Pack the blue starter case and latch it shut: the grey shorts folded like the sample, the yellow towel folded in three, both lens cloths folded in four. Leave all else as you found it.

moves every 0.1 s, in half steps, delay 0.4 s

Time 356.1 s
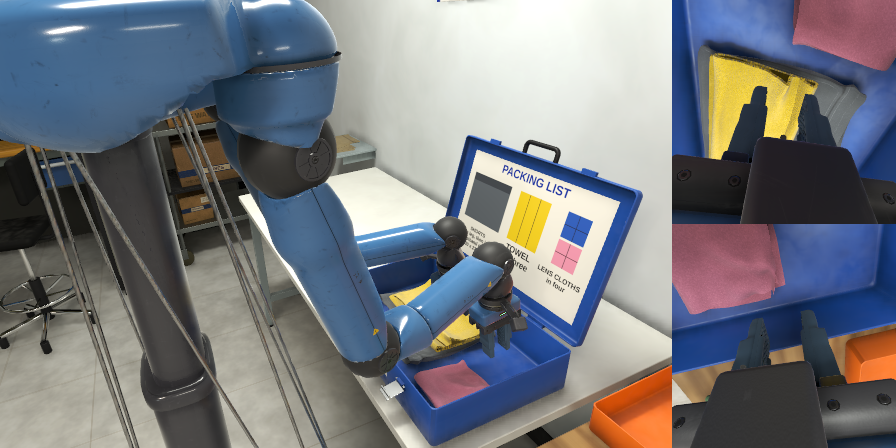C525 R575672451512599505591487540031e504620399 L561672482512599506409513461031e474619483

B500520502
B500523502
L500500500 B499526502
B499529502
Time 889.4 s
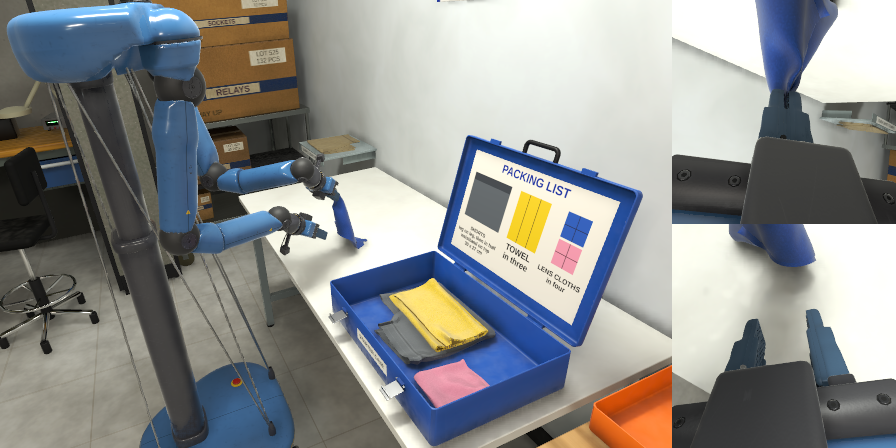C525 R474673608547559566582499443040e392621512 L490651637540568561414505550002e391620621

R503486499504506495500 L515474500491486494500
R503488499504506495500 L513476499491486494500
R501488498504508495500 L513478499491486494500
R501488498504508495500 L514478497491486494500
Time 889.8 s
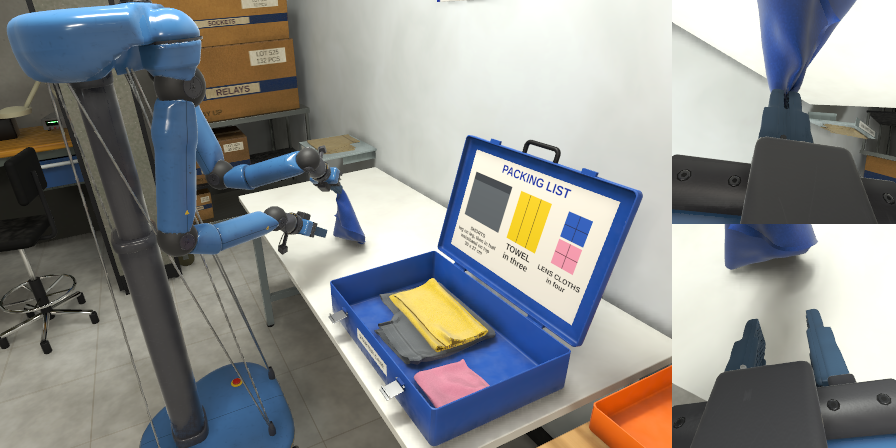C525 R474671607552555565579498438040e392620511 L493645637537570561410512541002e395619621

R503488499504508495500 L514480497492484493500
R504486500504508495500 L514480497490482492500
R504486501504508495500 L515480495488482491500
R506486502504508495500 L515482495488482493500
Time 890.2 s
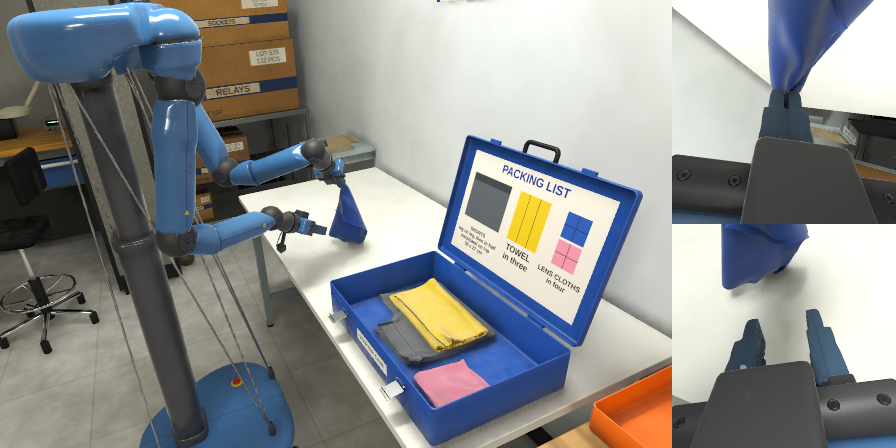C525 R474668607558551563575497433040e392620508 L497639637533573560406519529002e402616619

R508486501505508493500 L515482495490482494500
R508486501505508493500 L516482493490482492500
R508486501504508495500 L516484493490482492500
R510486502506508496500 L514484493490482492500
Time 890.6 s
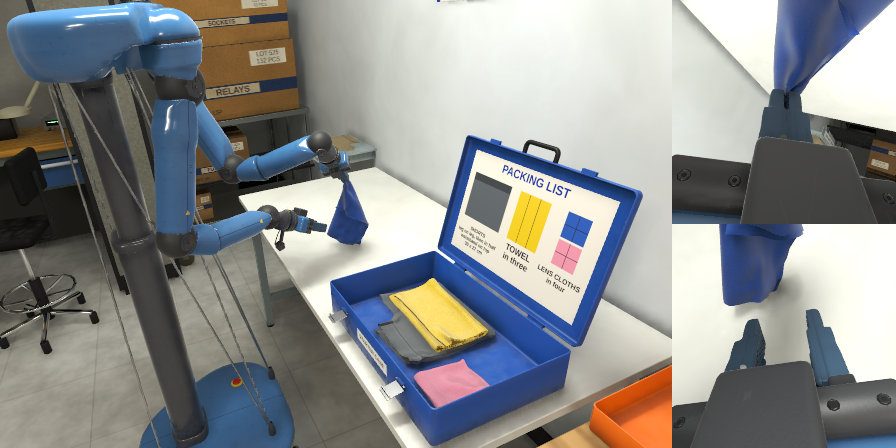C525 R475666607563547561571497429040e392620508 L500636636531575559405526516002e407614619

R510486502506508496500 L514484493488482491500
R508486501504508495500 L514486493488482491500
R510486502504508495500 L513488494490482494500
R509488504504508495500 L514488493490482494500
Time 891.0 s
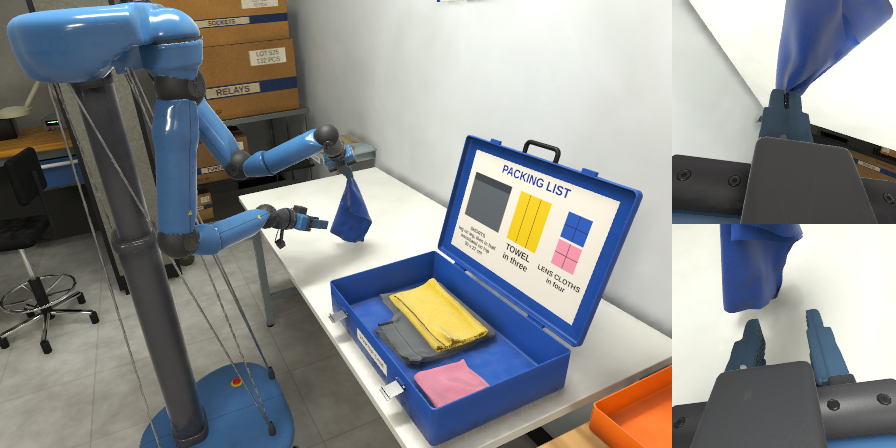C525 R477663607569542559566497425040e393620507 L503632635527578557405532501002e413610618

R509490504504508495500 L514492493488482491500
R510490502505508493500 L514492493488482491500
R510490502504508495500 L511492494490482492500
R507490503504508495500 L512492492490482492500
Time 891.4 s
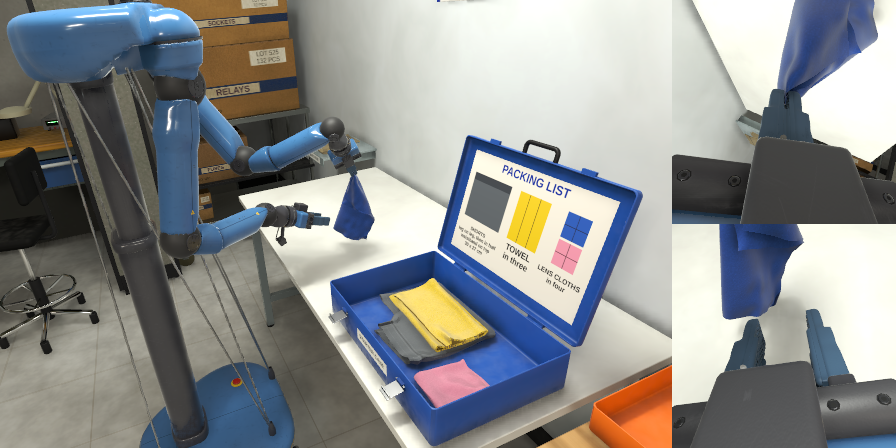C525 R479659608574537556561498421040e395621508 L507629633524581554409538483002e419606617

R507490503504508495500 L512494492488482493500
R510492502504506495500 L511494494488482493500
R511490504504506495500 L509496493488482491500
R509490504504508495500 L509496493490482492500
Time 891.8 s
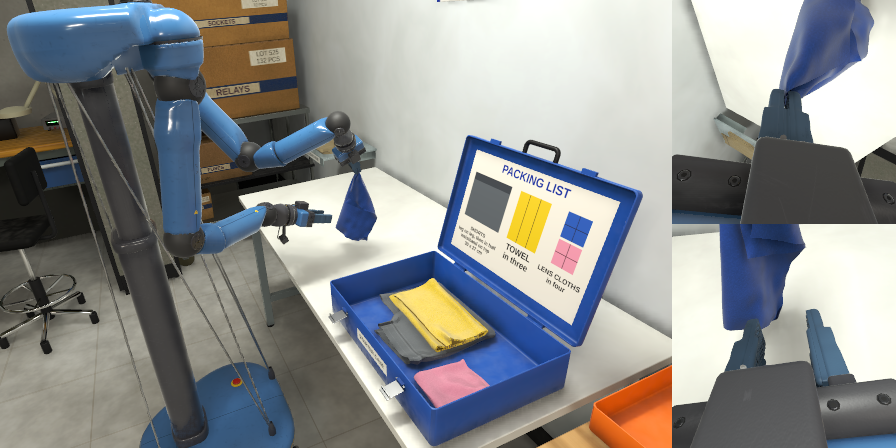C525 R481657608578533553556498417040e396621509 L509627632522583551414541469002e422604617

R509492504504508495500 L511494494490482492500
R509494504503506497500 L511494494490482492500
R511492504503506497500 L509496493488482491500
R510492506504506495500 L510496491488482493500
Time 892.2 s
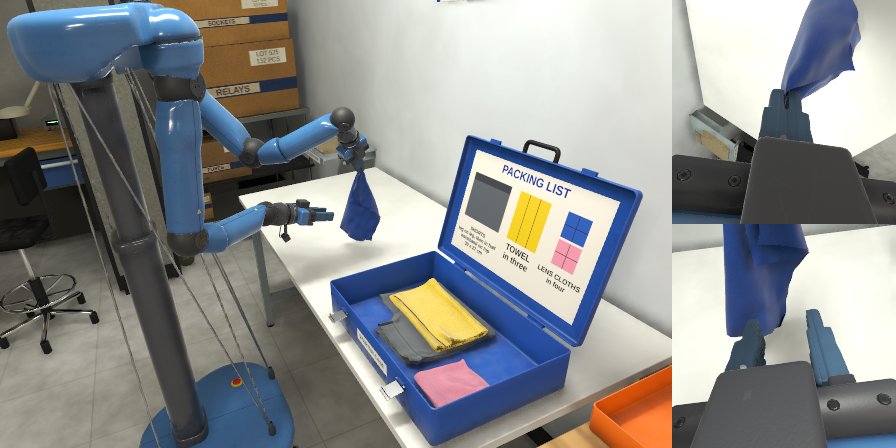C525 R483655609582528549552499414040e398622511 L512626630520586546422543454002e425601617

R509494506502506494500 L509498493490484494500
R507496503501506496500 L507500494491486494500
R506496502503504499500 L504498495495490496500
L503498497497494497500
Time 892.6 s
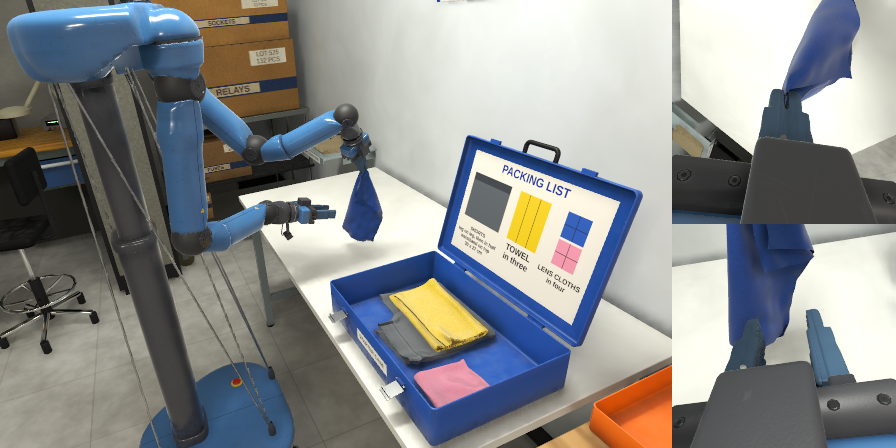C525 R486654610586524545547500412040e400622514 L514625628520589541434543439002e429598617

R500500500
R500500500
hold
hold
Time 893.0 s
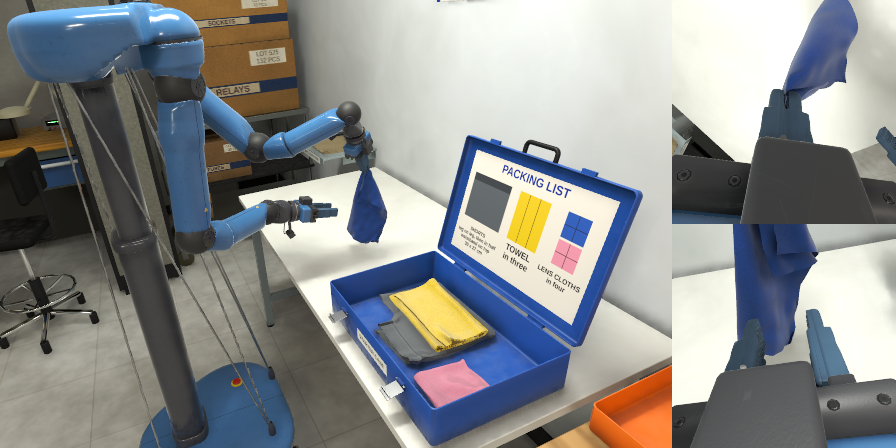C525 R488653611588521543543501410040e401623516 L516625627519590538442542431002e430597617

hold
hold
hold
L498498499502500501500
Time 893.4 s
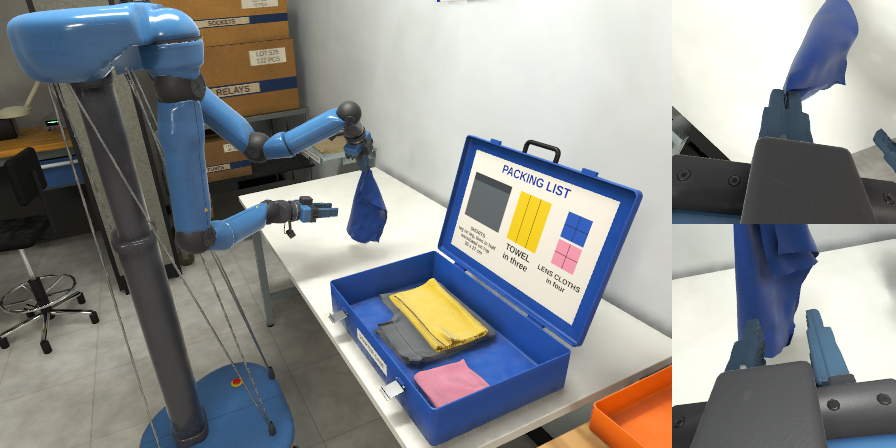C525 R488653611588521543543501410040e401623516 L516625627519590538442542430002e430597617

L498500499503502503500
L498500499506504507500
L496500499508506507500
L497500497509508510500
L497502497512510513500
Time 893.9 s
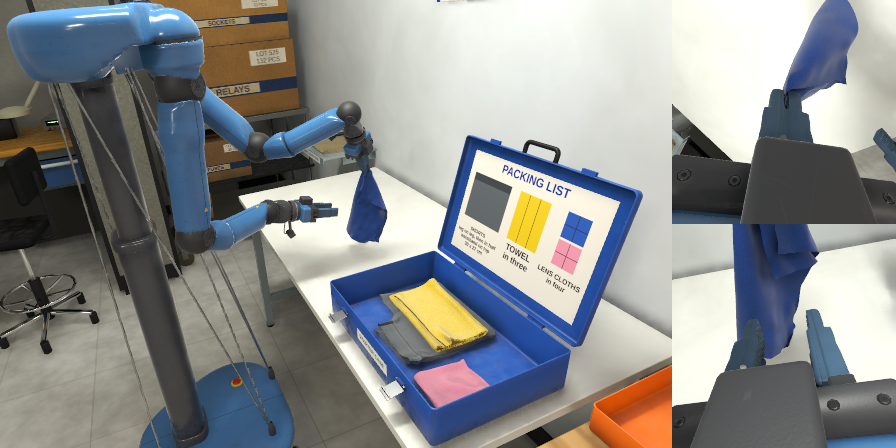C525 R488653611588521543543501410040e401623516 L516625627519590539442542431002e430597617

L498500499513510512500
L496500499513510512500
L496500499512510513500
L496500499512510513500
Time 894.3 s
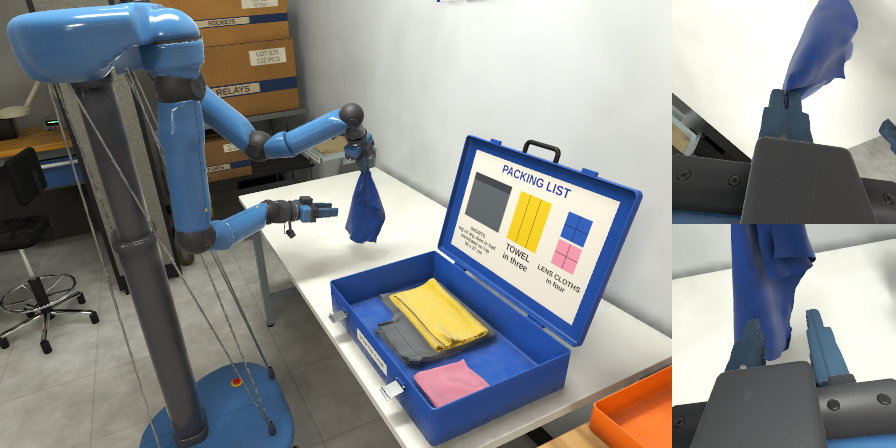C525 R488653611588521543543501410040e401623516 L515626627514588545434542438002e431595615

L497500497513510512500
L497502497513510512500
L497500497512510513500
L496500499512510513500
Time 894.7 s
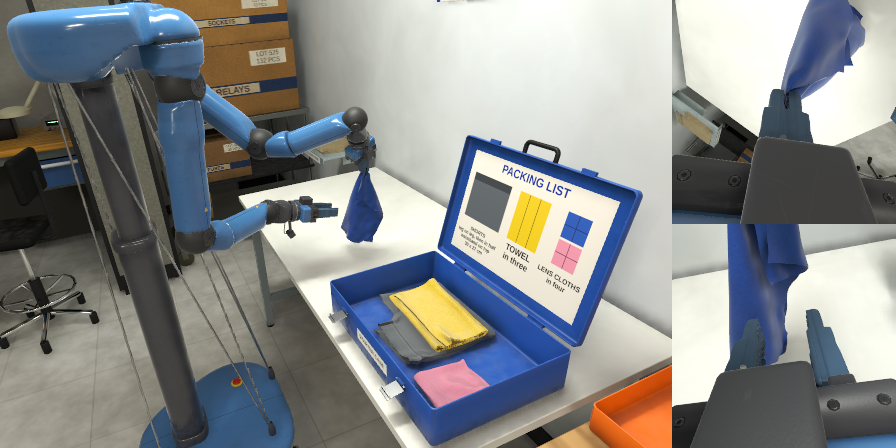C525 R488653611588521543543501410040e401623516 L515626626510586551426540446002e433593614

L496500499513510512500
L496500499513510512500
L499500497512510513500
L499500497510510513500
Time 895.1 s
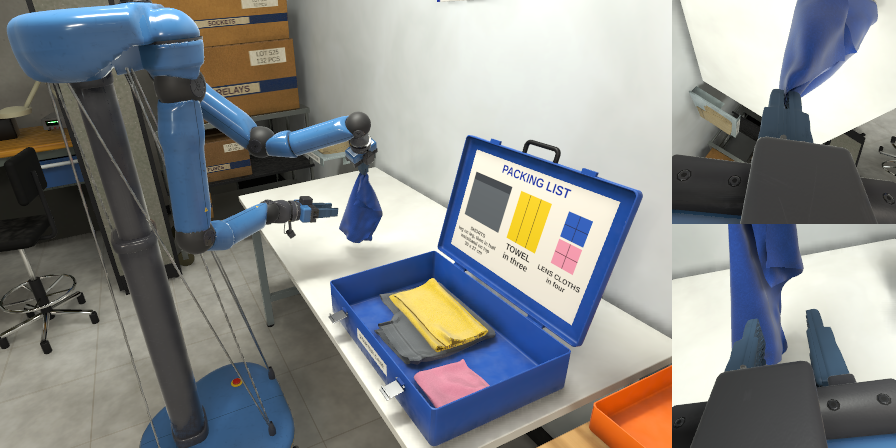C525 R488653611588521543543501410040e401623516 L514626626506581558419537456002e434591611

L499500497511510511500
L496500499513510512500
L496500499512510513500
L497500497512510513500
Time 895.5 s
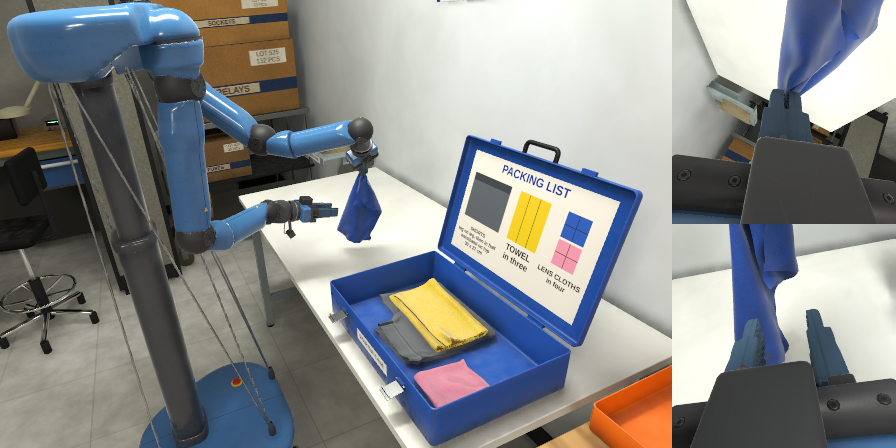C525 R488653611588521543543501410040e401623516 L514626625503576565411532466002e436588608

L499500497513510512500
L499498497513508512500
L499498497511508511500
L499500497509508510500
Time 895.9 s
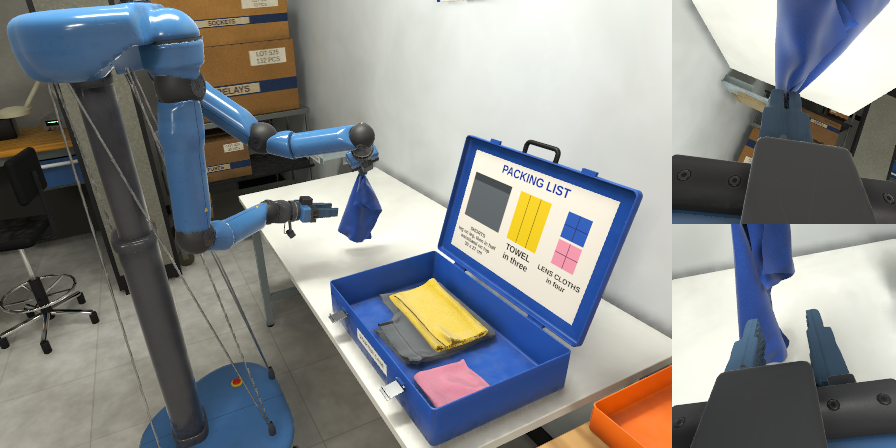C525 R488653611588521543543501410040e401623516 L513627625501570571407526475002e436587607

L498500499506506507500
L498498499503504503500
hold
L500500500
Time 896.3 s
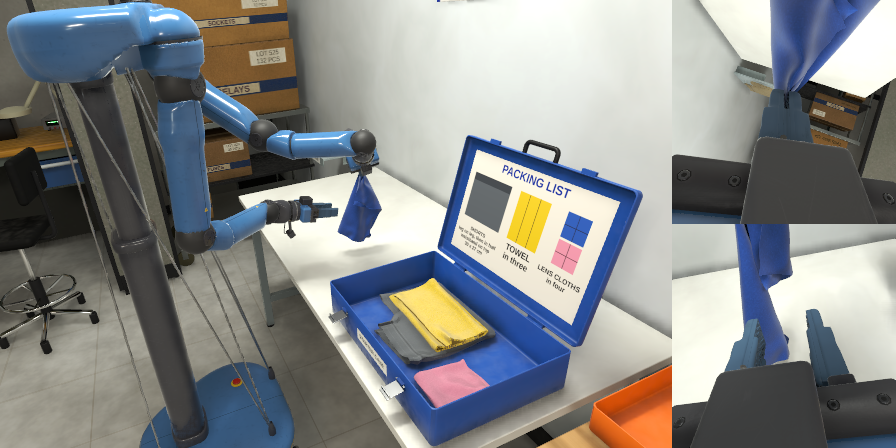C525 R488653611588521543543501410040e401623516 L513627624500563578403519484002e438584604

hold
hold
hold
hold
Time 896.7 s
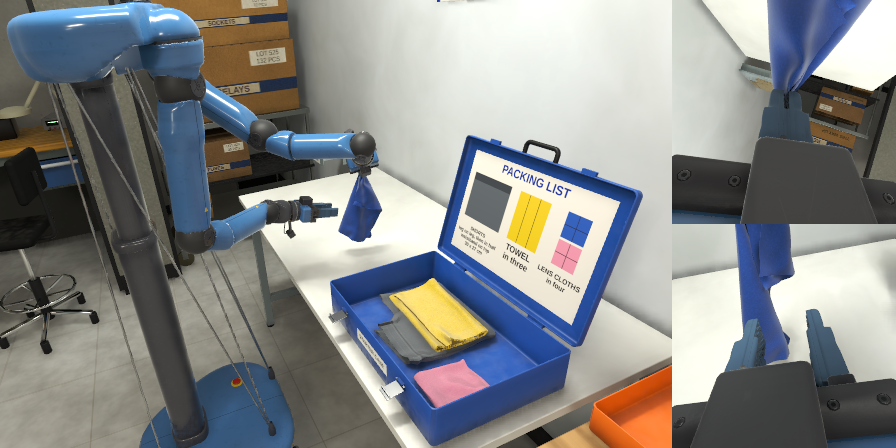C525 R488653611588521543543501410040e401623516 L513626624500562578403518486002e437584604

hold
hold
L500500500500498500500
L500500500498496499500
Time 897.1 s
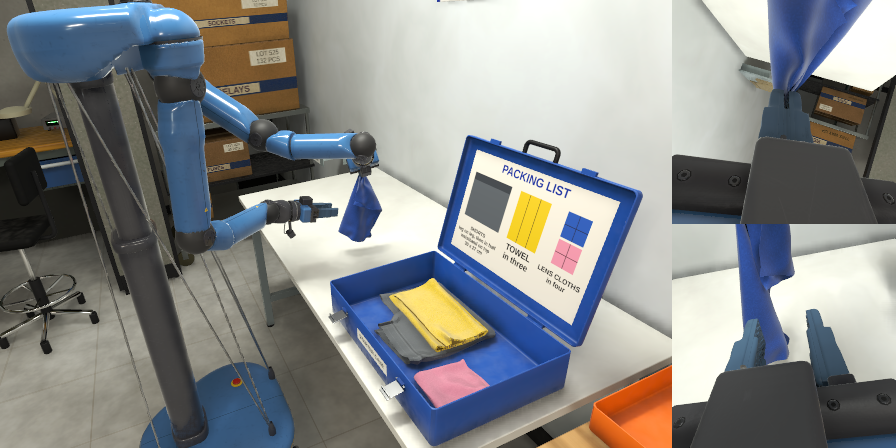C525 R488653611588521543543501410040e401623516 L513626624500562578403518486002e437584604

L499498502495494496500
L499500502493492495500
L499500504491490494500
L499500504491488494500
L499500504490488494500
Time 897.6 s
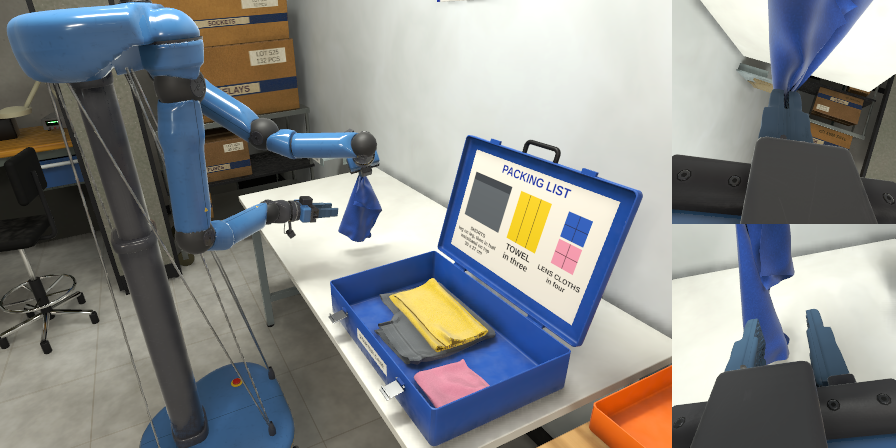C525 R488653611588521543543501410040e401623516 L513626624499563577403519483002e438583604

L499500502490488494500
L501500503490488494500
L501500503490486494500
L499500502490486492500
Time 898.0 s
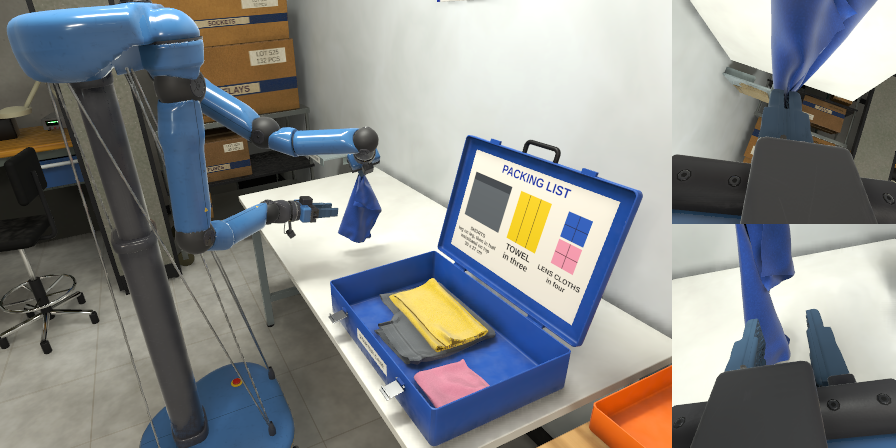C525 R488653611588521543543501410040e401623516 L513627625495569573406522473002e439582606

L499500504490488492500
L499500504490488494500
L501500503491488494500
L501500503491488494500
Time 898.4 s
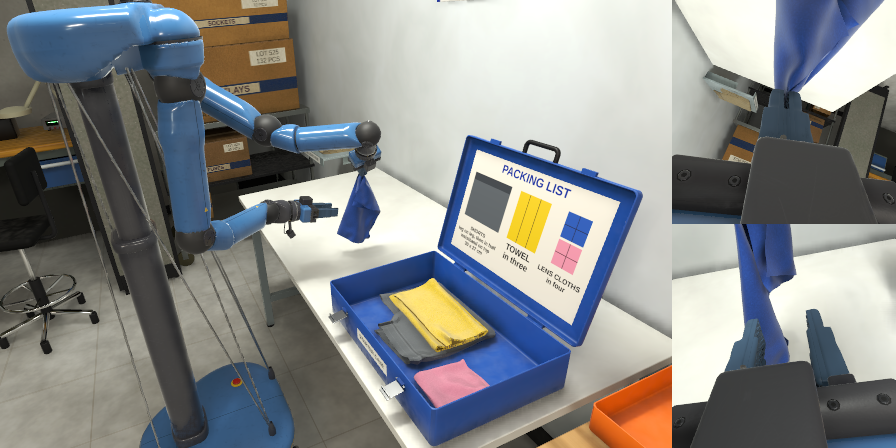C525 R488653611588521543543501410040e401623516 L513627626492574567411525462002e440581608

L501500503490486494500
L501500503490486492500
L499498502490488492500
L499500502491490494500
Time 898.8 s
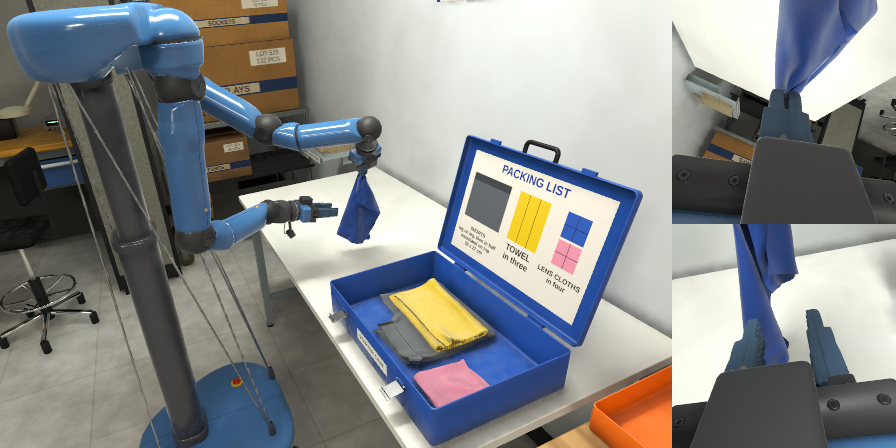C525 R488653611588521543543501410040e401623516 L513627626490579560416526453002e441581610

L501500503491490494500
hold
L499500502496496499500
hold
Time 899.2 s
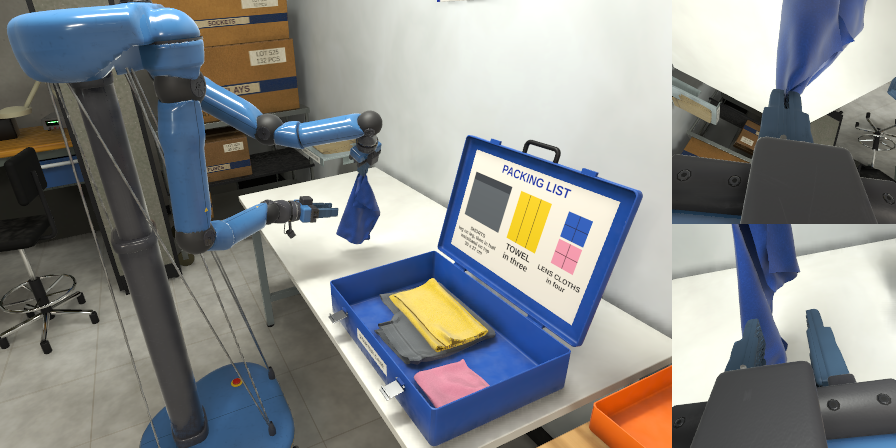C525 R488653611588521543543501410040e401623516 L513627627489584553422527443002e441582612

hold
hold
hold
hold
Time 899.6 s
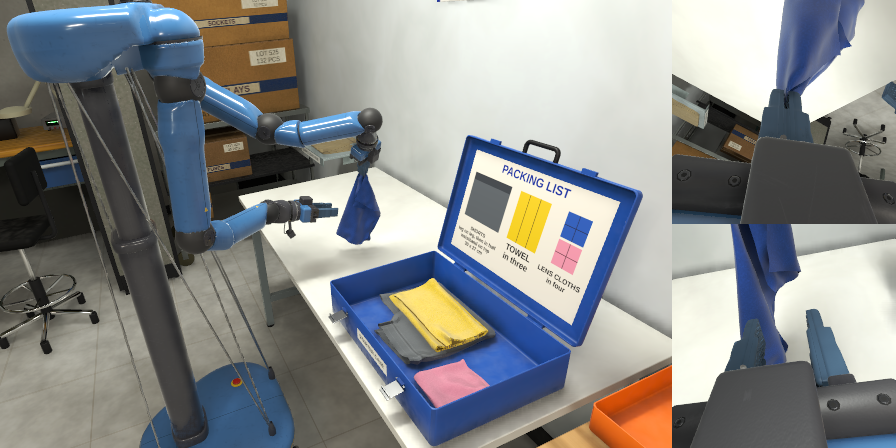C525 R488653611588521543543501410040e401623516 L513627627489586550425526439002e441582613

R501498503500504500500
R505496504500506500497
R510494508499510502500
R514494514499514502500
R517492517499518504500
R520490519499520504500
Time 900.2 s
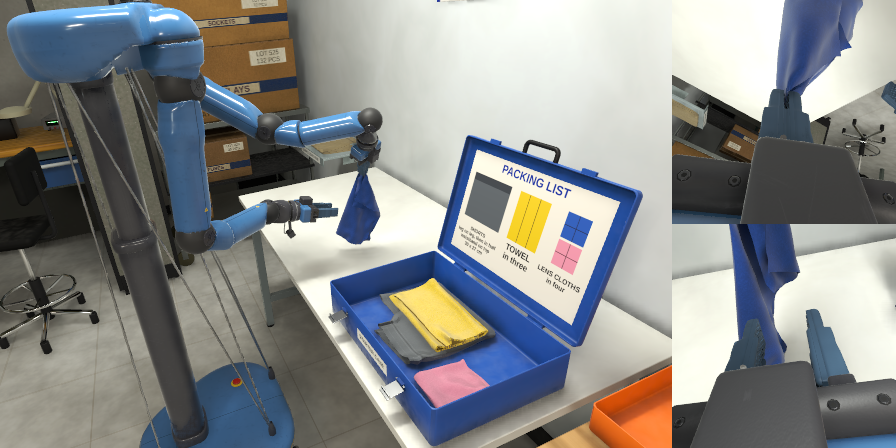C525 R488653611588521542542501409040e402623517 L513627627489586550425526439002e441582613

R520488519499522504500
R519488518499522504500
R519488518498520506492
R519490518498520506490
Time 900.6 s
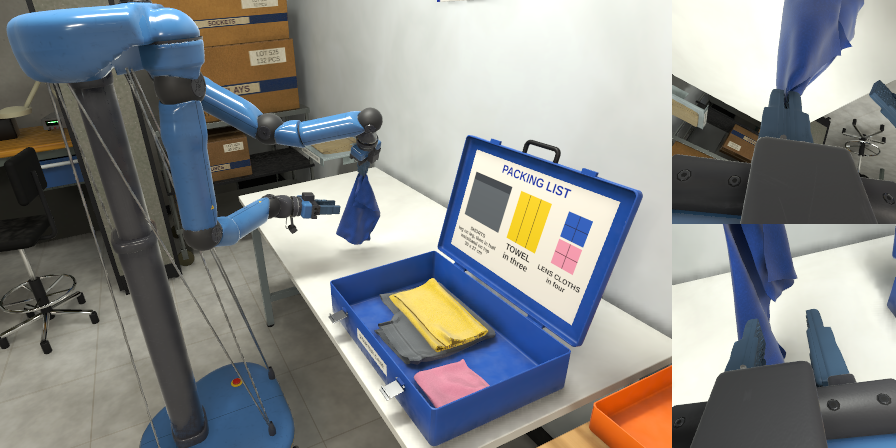C525 R491651614592523532533501406040e405623523 L513627627489586550425526439002e441582613

R517492516499518504500
R516492515501516503500
R511494511501512503500
R504496506499506502500
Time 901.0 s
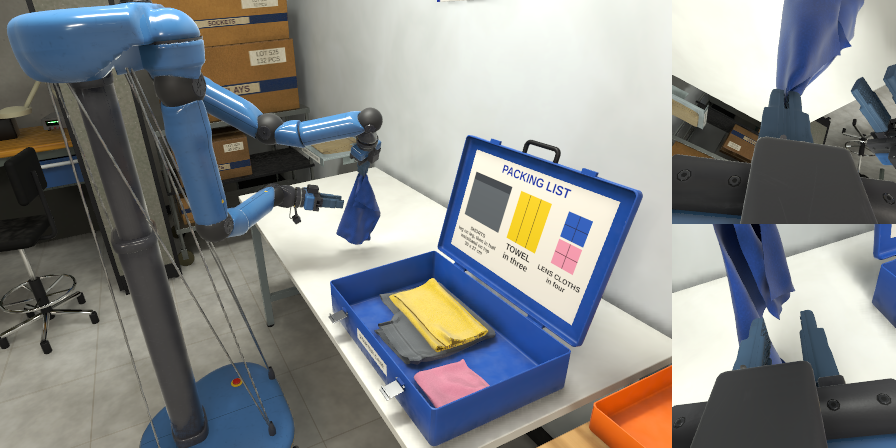C525 R496649618595527515515500401026e411623537 L513627627489586550425526439002e441582613

R501498503
R500498500500502500500
hold
hold
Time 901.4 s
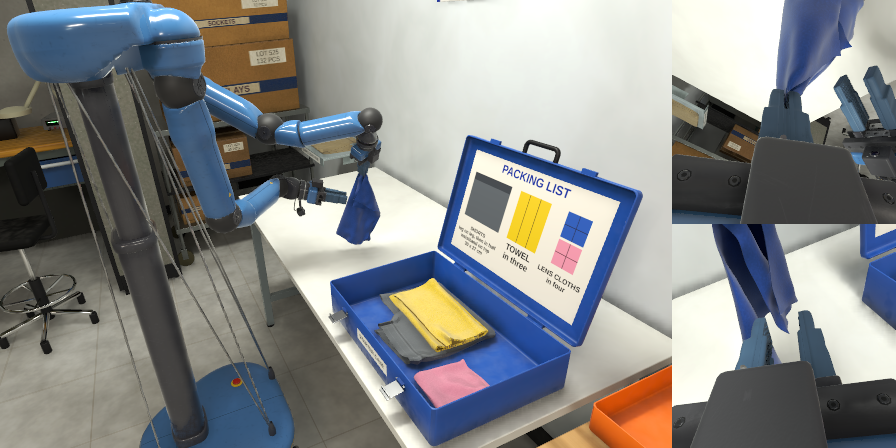C525 R499648621596528505505500400027e414622545 L513627627489586550425526439002e441582613

hold
R502500501
R504500501
R508502501500498500500
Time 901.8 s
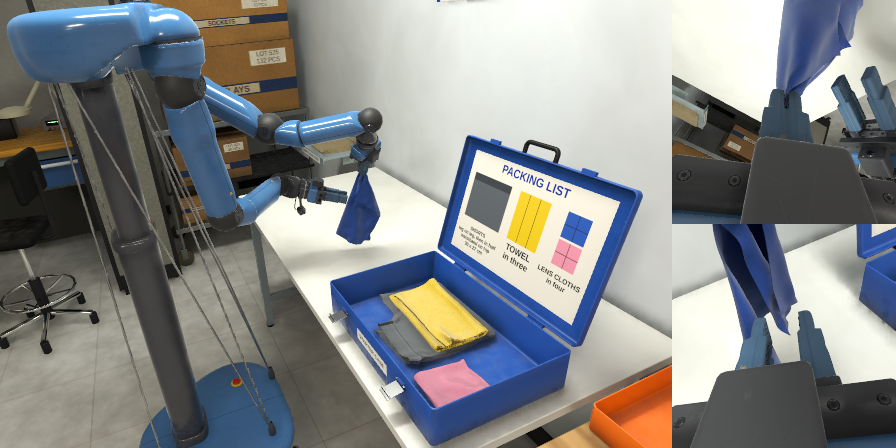C525 R499647621596529503504500400027e414622545 L513627627489586550425526439002e441582613

R512504503
R516504504
R517504505499500502500
R518504503
R518506503
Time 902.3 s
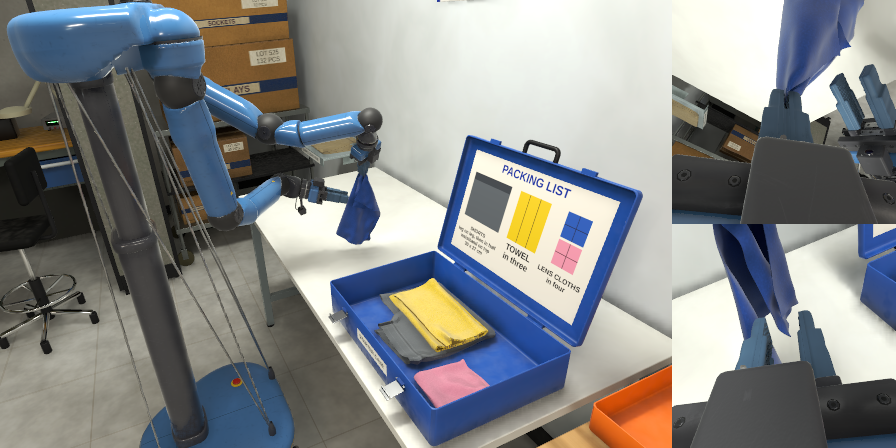C525 R500648622596529504504500400027e414622546 L513627627489586550425526439002e441582613

R519506501
R517504500
R517504500
R518506499
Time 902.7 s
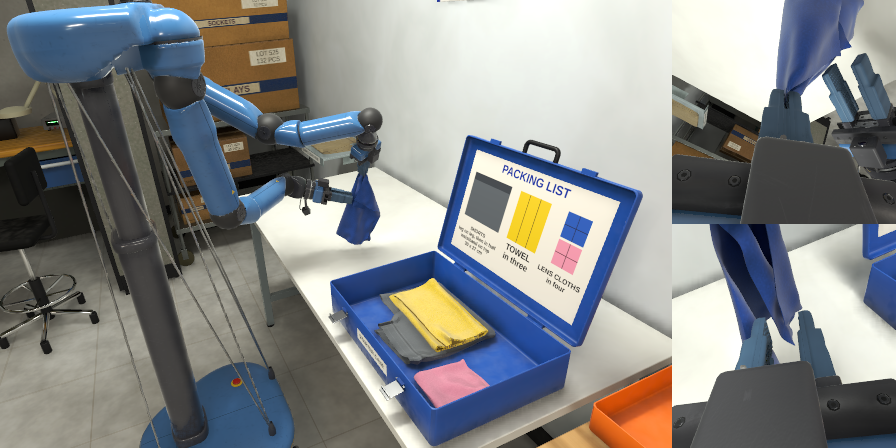C525 R504649623595529504504499400027e416621548 L513627627489586550425526439002e441582613

R518506499
R513506499
R509502499
R504500500
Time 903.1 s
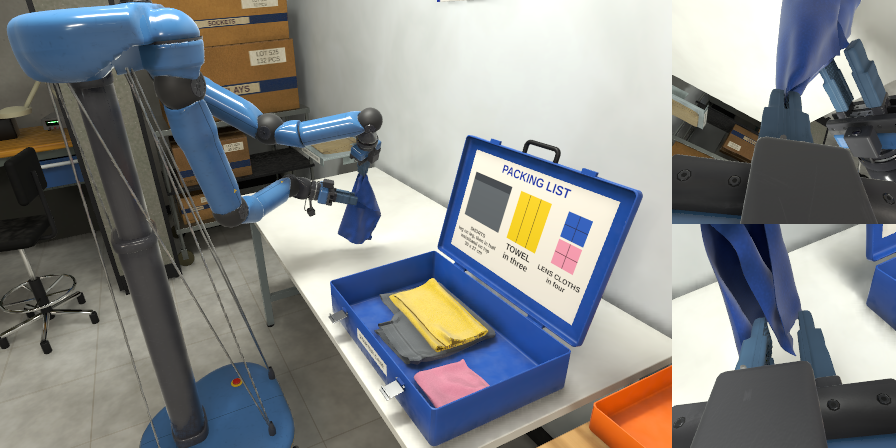C525 R508650623596529504504500400027e417621549 L513627627489586550425526439002e441582613

R503500499
hold
hold
hold
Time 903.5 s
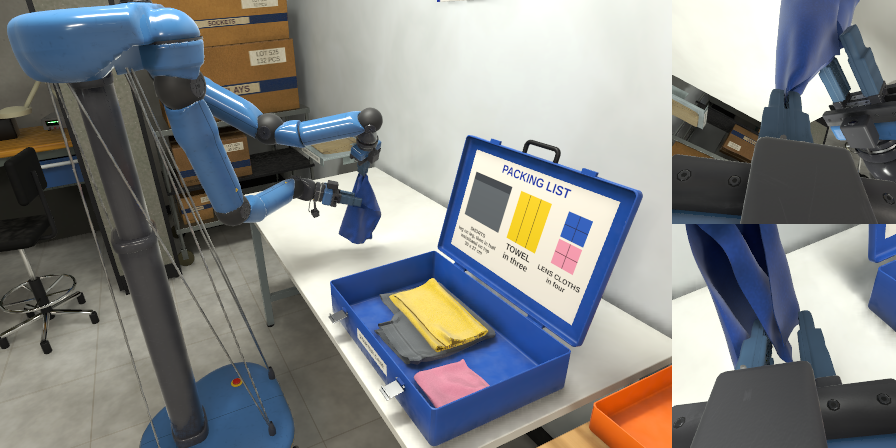C525 R511651623596529504505499400027e419620550 L513627627489586550425526439002e441582613

hold
hold
hold
hold
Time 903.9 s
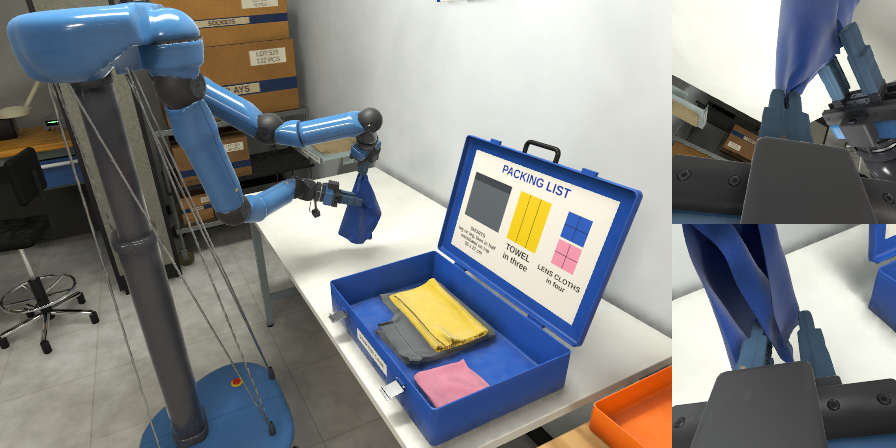C525 R511651622595529504504500400027e419620550 L513627627489586550425526439002e441582613

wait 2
L498498499502500501500
L498498499504502501500
L499498497506506502500
L499498497507508503500
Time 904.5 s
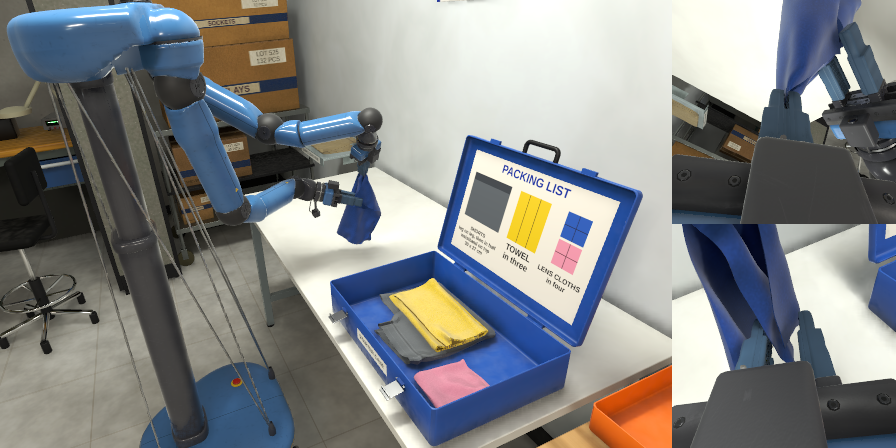C525 R511651622595529504505500400027e419620550 L513627627489586550425526439002e441582613

L497498497510508506500
L497498497512510507500
L500498496512512507500
L498500495512512507500
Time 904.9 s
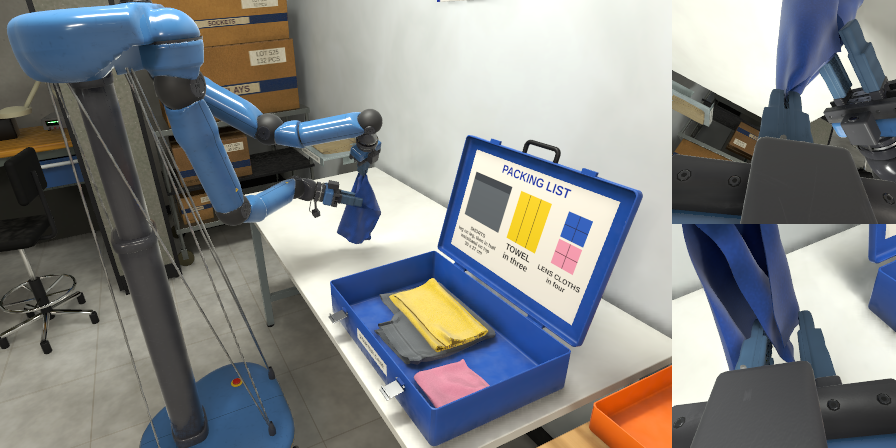C525 R511651623595529504505499400027e419620550 L513627627490584554422527443002e441582612

L498498495512510507500
L497498497510510506500
L499498497510512506500
L500498496512512507500
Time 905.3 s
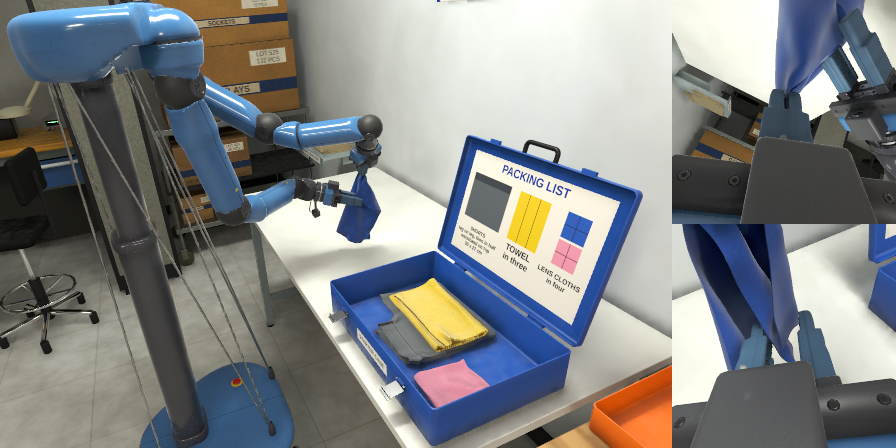C525 R511651622595529504504499400027e419620550 L513627626490578562416527453002e441580609

L498498495512510507500
L498498495512512507500
L500498496512512507500
L500498496510510506500
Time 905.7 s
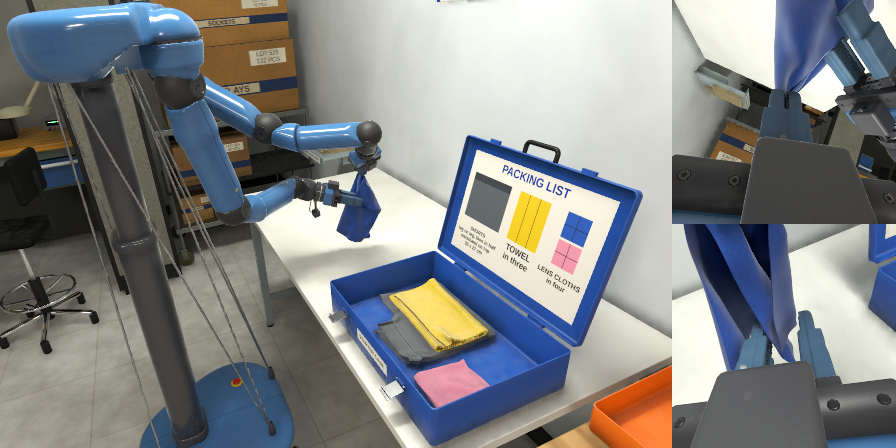C525 R511651623595529504505499400027e419620550 L513627625491572569412526461002e441580607

L500496496510510506500
L497496497512512507500
L498498495512512507500
L498498495512512507500
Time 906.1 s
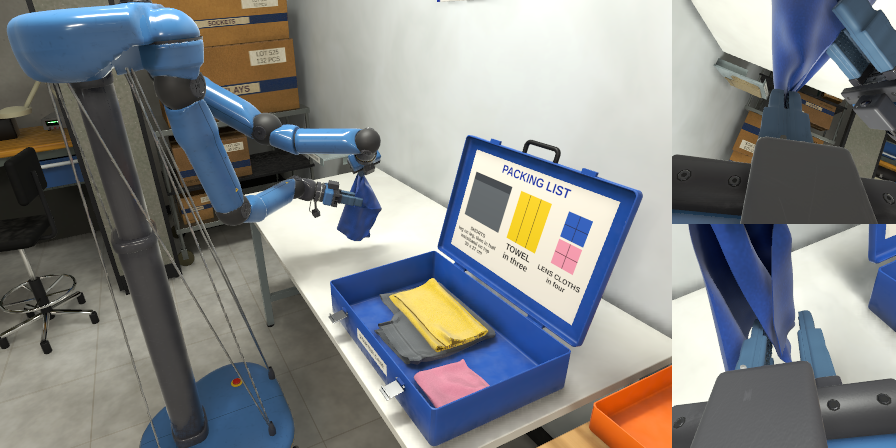C525 R511651622595529504504500400027e419620550 L512626624493565576407524471002e441579604

L500498496510510506500
L500498496509508504500
L501498498507506503500
hold
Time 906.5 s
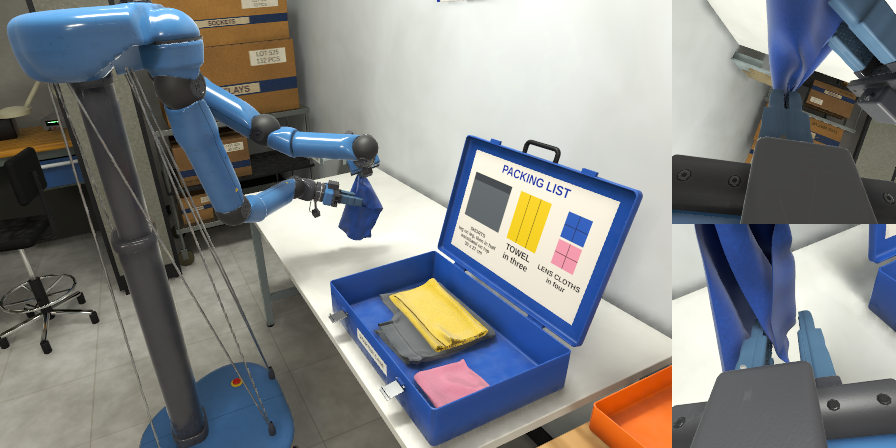C525 R511651623595529504504499400027e419620550 L512626623497557582404521483002e439580602

L498500499502502501500
hold
hold
L500498500
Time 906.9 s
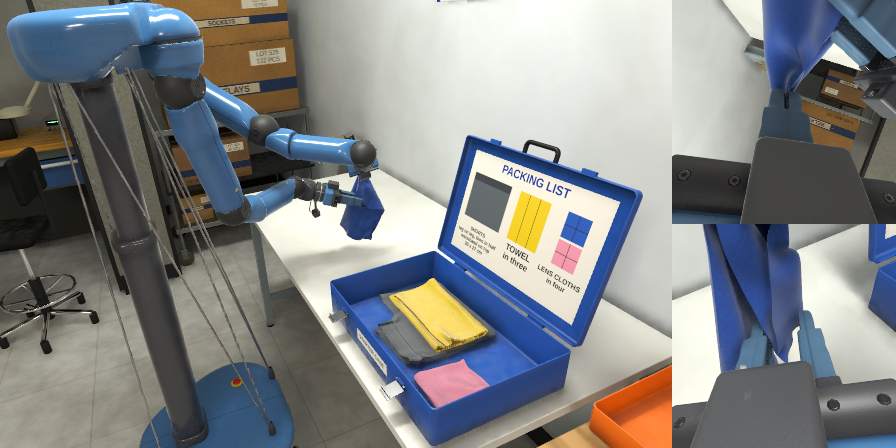C525 R511651622595529504505500400027e419620550 L512626623500553585403519488002e439580600

hold
hold
hold
hold
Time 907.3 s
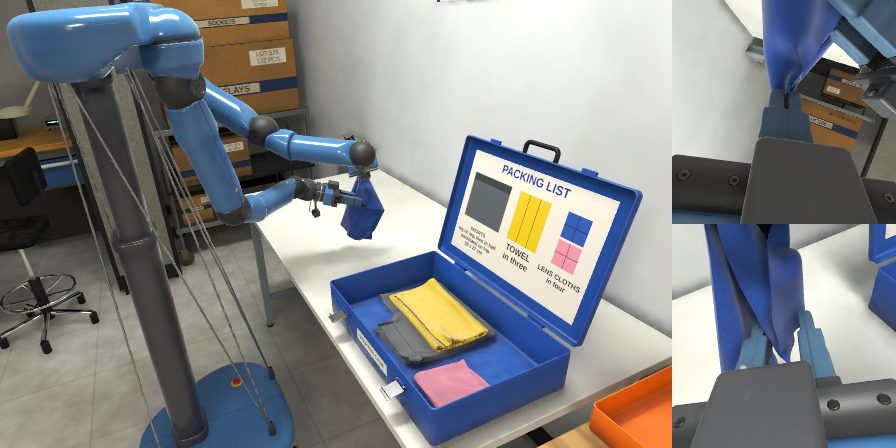C525 R511651623595529504505500400027e419620550 L512626622500552585402519489002e439580600

hold
hold
R499500502502500501492
R499500502502500501484
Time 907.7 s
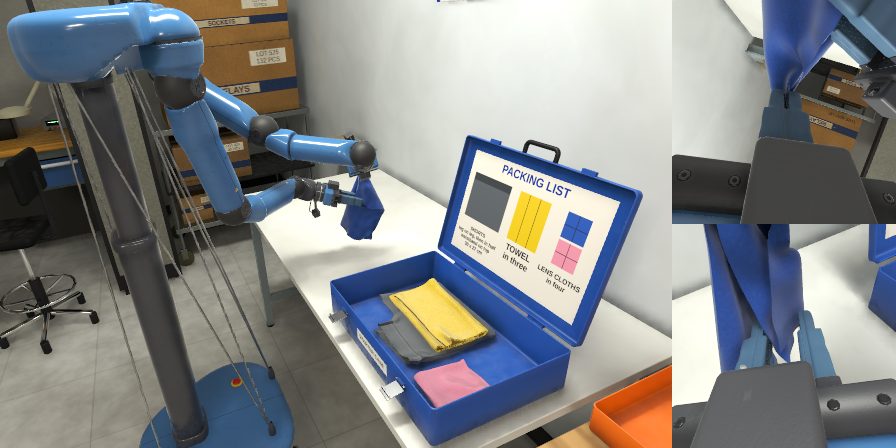C525 R511651623595529504505499400027e419620550 L512626622500552585402519488002e439580600

R499498502
R499498502500500500481
hold
R499500502498500499495
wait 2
